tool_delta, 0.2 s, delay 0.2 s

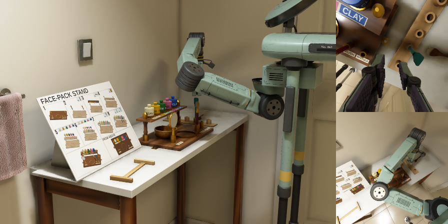R 137 351 2007, 1 100 0, 0 0 100, 24. Base. Camera 1324, 0 22 98, 100 0 0

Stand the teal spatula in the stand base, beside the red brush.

R498539504500501536500 B500500500
